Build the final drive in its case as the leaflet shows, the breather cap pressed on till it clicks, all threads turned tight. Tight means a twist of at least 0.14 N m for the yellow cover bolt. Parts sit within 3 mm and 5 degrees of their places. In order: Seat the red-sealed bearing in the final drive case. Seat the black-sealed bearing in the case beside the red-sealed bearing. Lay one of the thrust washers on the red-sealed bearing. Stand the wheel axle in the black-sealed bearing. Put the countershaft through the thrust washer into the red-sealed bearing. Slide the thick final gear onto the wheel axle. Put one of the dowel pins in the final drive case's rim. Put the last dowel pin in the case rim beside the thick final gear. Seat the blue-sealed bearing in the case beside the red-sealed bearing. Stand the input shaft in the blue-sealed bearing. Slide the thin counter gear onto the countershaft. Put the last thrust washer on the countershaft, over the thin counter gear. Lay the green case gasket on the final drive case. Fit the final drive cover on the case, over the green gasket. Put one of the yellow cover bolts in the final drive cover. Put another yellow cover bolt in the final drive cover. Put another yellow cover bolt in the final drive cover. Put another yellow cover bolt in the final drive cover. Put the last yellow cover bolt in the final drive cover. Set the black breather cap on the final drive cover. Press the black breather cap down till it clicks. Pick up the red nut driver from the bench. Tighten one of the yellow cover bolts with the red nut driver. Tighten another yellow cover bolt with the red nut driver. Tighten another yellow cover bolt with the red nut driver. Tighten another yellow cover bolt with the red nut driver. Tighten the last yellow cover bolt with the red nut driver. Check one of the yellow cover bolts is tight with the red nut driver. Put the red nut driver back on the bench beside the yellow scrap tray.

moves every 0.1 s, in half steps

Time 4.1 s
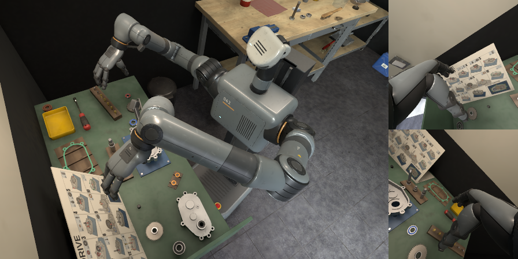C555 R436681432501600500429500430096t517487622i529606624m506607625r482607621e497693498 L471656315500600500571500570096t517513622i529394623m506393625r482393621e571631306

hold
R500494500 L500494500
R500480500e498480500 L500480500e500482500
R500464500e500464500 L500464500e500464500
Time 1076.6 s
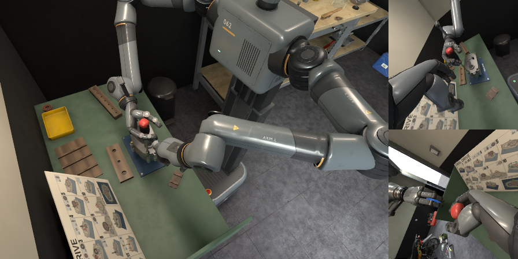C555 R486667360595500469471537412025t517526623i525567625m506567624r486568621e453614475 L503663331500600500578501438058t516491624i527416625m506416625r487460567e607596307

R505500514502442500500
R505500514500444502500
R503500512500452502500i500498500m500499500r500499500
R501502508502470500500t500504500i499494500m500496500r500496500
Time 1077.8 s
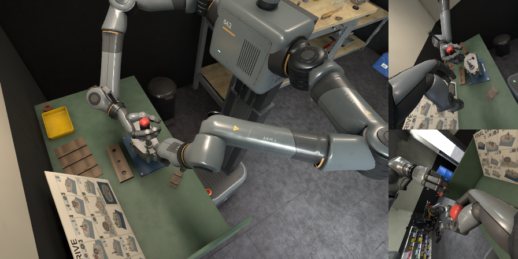C555 R486667364600500508508538408008t517531623i524554625m506557624r486562621e452610455 L503663331500600501578501438058t516491624i527416625m506416625r487460567e607596307

Rm500495500
Rm500495500
Rt500504499i500497499m500500499
Rt501510498i500495498m500500499r500499500
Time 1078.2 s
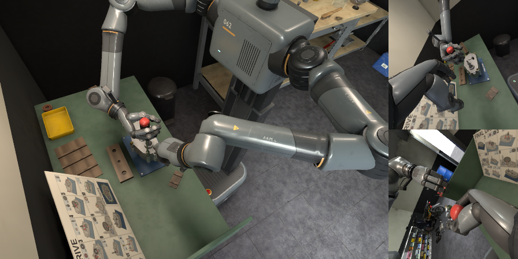C555 R486667364600500508508538408003t517532623i524550624m506553624r486562621e452610455 L503663331500600501578501438058t516491624i527416625m506416625r487460567e607596307

Rt501514497i499493497m500499499
R500500498500512500500i499494498r500498499
R500500494500526500500i500494498r500497499e497492536
R500500494500538500500i499493498m500498500
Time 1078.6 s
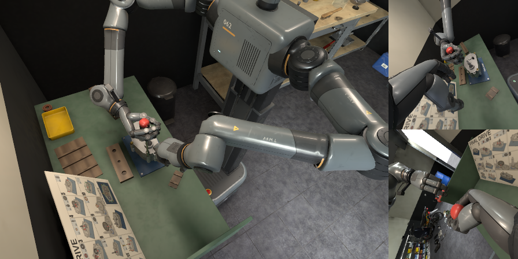C555 R486667363600500496496538407000t517538622i524549624m506551623r486560620e452609459 L503663330500600501579501438058t516491624i527416625m506416625r487460567e607596307

R501500492500546500500i499492497r500499500
R497500488500554500500i499491497
R497498486500560500500i499492497
R497500492500552500500
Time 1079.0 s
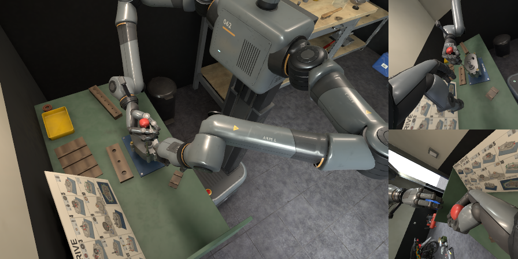C555 R485667359590500457460537416000t516537622i524550625m506550623r486560620e453614476 L503663331500600501578501438058t516491624i527416625m506416625r487460567e607596307

R496500496500538500500
R498500494500530500500
R501500492500528500500
R501500492500530498500
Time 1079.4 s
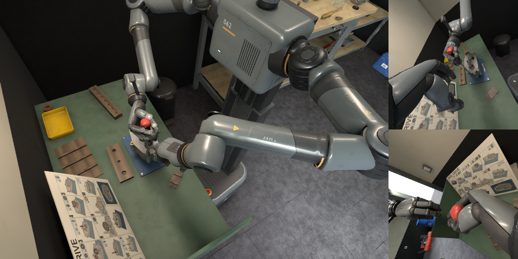C555 R485667356579500438442537427000t516537622i524550625m506550623r486560620e460629488 L503663331500600501579501438058t516491624i527416625m506416625r487460567e607596307

R498500496500532498500
R492500499500536500500
R488500497500538500500e631632514
R488500495500540500500e635612494
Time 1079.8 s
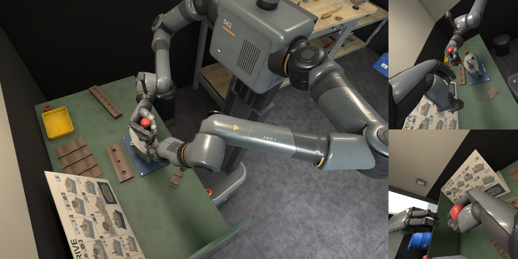C555 R483667355561501420426537444000t516537622i524550625m506550623r486560620e483658496 L503663331500600501578501438058t516491624i527416625m506416625r487460567e607596307

R491500491498550500500e671612471
R486500493498558498500
R486500495500558498500t503508498
R488500497500554500500e683536419
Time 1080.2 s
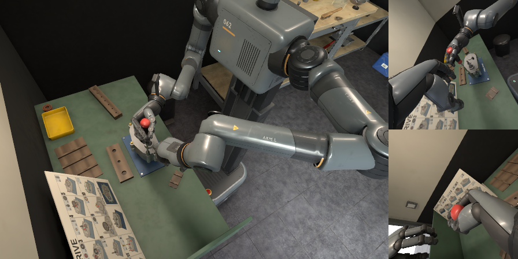C555 R479667353526501403410538477000t516537622i524550625m506550623r486560620e521677486 L503663331500600501578501438058t516491624i527416625m506416625r487460567e607596307

R490500497500546500500e642510428
R492500497500536498500t502505499i500494498e603498442
R494500498498520498500t500501500i500499500
Rt500499500i500501500m500501500r500501500
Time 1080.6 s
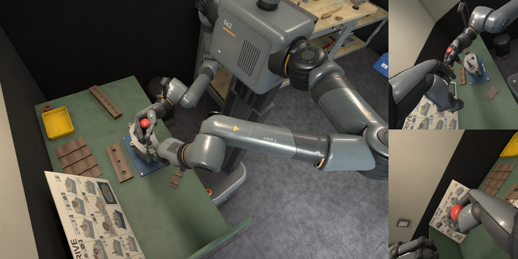C555 R477667353505500400407538496000t516535622i524551625m506550623r486560620e543678475 L503663330500600501578501438058t516491624i527416625m506416625r487460567e607596307

Rt500499500i500501500m500502500r500502500
Rt500499500i500502500m500503500r500503500
Rt500499500i501506501m500503500r500503500
Rt501494500i501511500m500510501r499507500
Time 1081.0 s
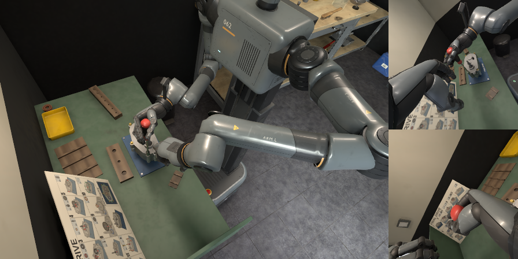C555 R477667353505500400408538496004t515532623i524552625m506553623r486563620e544678475 L503663331500600501578501438058t516491624i527416625m506416625r487460567e607596307

Rt501489500i502521499m500514501r499509501
Rt502488500i502520497r499507501
Rt501494501i501510499m500507501r500503500
Rt500501500i500501500m500503500r500499500
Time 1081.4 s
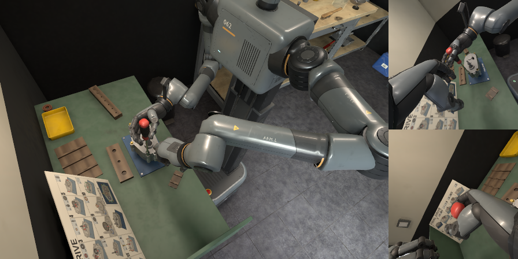C555 R477667353505500400408538496031t517521623i526571624m506566625r485571621e544678475 L503663331500600501579501438058t516491624i527416625m506416625r487460567e607596307

Rt500504501i500496501r500497500
Rt500505500m500501500
hold
R502498500500494500500
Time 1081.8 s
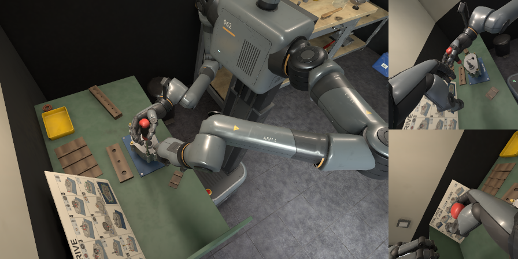C555 R477667353505500400408538495025t517526623i525567625m506567624r486568621e544678475 L503663331500600501579501438058t516491624i527416625m506416625r487460567e607596307

R506498500500480500500e408504551
R508500503500464500500
R508502507500450500500
R510502507500440500500
